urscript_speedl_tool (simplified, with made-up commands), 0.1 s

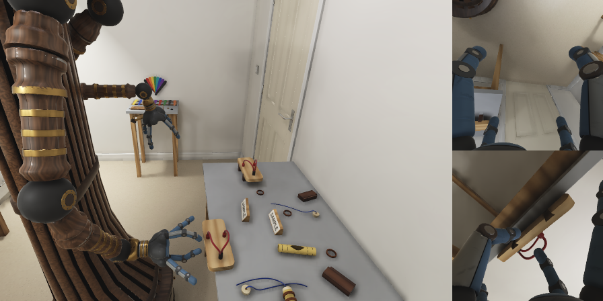R -65 748 658, 99 1 15, 1 -100 0, 44, tips 0 -32 179, 146 0 157, 0 32 179, -147 0 157. L -343 567 1289, 19 94 29, -94 8 34, 195, tips 0 110 179, 110 0 179, 0 -110 179, -110 0 179. Base. Camera 757, 3 45 89, 100 -6 0

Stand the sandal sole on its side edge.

right: speedl(in_tool([-0.003, 0.005, 0.040, 0.00, 0.09, 0.00]), a=5)
right: rq_move(198)
right: set_thumb([0.000, 0.000, 0.000])
right: set_index([0.000, 0.000, 0.000])
right: set_middle([0.000, 0.000, 0.000])
right: set_ring([0.000, 0.000, 0.000])
left: speedl(in_tool([0.000, 0.000, 0.000, 0.00, 0.00, 0.00]), a=5)
left: rq_move(0)
left: set_thumb([0.000, 0.000, 0.000])
left: set_index([0.000, 0.000, 0.000])
left: set_middle([0.000, 0.000, 0.000])
left: set_ring([0.000, 0.000, 0.000])
set_base([0.000, 0.000, 0.00])
